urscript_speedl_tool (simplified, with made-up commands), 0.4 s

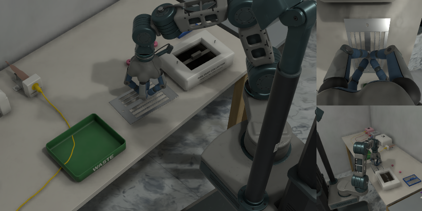R -30 1249 1150, 0 100 0, -13 0 -99, 17, tips 0 -20 153, 16 0 152, 0 16 151, -16 0 151. Camera 1290, 1 75 66, 100 -1 0

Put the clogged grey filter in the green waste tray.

speedl(in_tool([0.110, -0.131, -0.109, 0.00, 0.00, 0.00]), a=5)
rq_move(192)
set_thumb([0.000, -0.037, 0.016])
set_index([0.057, 0.000, 0.025])
set_middle([0.000, 0.055, 0.025])
set_ring([-0.056, 0.000, 0.025])
